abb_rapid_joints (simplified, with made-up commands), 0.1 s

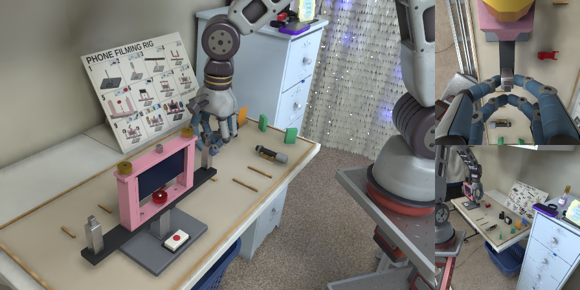R joints 20 19 117 -1 43 31, 715 -163 988, 0 -1 -100, 63 -78 1, 14, tips 18 -15 146, 18 15 146, -18 5 142, -18 -5 142. Torso joints 420. Base. Camera 940 519 1429, -28 -80 -52, -96 28 7
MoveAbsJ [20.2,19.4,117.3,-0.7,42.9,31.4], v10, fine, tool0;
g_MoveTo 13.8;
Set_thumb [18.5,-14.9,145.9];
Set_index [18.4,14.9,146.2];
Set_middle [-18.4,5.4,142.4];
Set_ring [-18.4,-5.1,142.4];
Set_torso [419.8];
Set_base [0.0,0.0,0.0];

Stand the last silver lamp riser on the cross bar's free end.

MoveAbsJ [20.3,19.7,117.5,-0.6,42.5,31.3], v20, fine, tool0;
g_MoveTo 0.0;
Set_thumb [18.4,4.1,136.9];
Set_index [22.4,-13.1,132.2];
Set_middle [-18.4,-10.6,133.4];
Set_ring [-18.4,10.9,133.4];
Set_base [-0.1,0.1,0.0];
